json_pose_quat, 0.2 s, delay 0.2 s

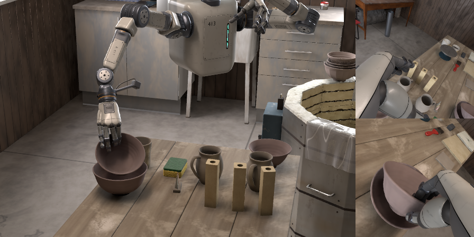R 392 -585 985, 3 5 -100, 94 -35 1, 0, tips 12 36 126, 20 49 118, 7 50 116, -13 91 122, -32 111 98. L 389 -87 1336, 12 -81 -58, -99 -16 2, 96, tips 15 12 123, 21 -106 124, 4 -106 125, -13 -107 122, -28 -104 102. Camera 1972 -1265 1750, -81 47 -37, 50 87 1
{"right": {"position": [0.392, -0.585, 0.985], "rotation": [0.014, -0.822, -0.568, -0.026], "gripper": 0.000, "thumb": [0.012, 0.036, 0.126], "index": [0.020, 0.049, 0.118], "middle": [0.007, 0.050, 0.116], "ring": [-0.013, 0.091, 0.122], "little": [-0.032, 0.111, 0.098]}, "left": {"position": [0.389, -0.087, 1.336], "rotation": [0.305, 0.678, -0.574, 0.344], "gripper": 0.096, "thumb": [0.015, 0.012, 0.123], "index": [0.021, -0.106, 0.124], "middle": [0.004, -0.106, 0.125], "ring": [-0.013, -0.107, 0.122], "little": [-0.028, -0.104, 0.102]}}

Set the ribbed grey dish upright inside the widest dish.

{"right": {"position": [0.387, -0.589, 0.949], "rotation": [0.005, -0.826, -0.563, -0.030], "thumb": [0.019, 0.057, 0.119], "index": [0.020, 0.043, 0.115], "middle": [0.005, 0.042, 0.110], "ring": [-0.012, 0.091, 0.122], "little": [-0.033, 0.114, 0.095]}, "left": {"position": [0.388, -0.086, 1.336]}}
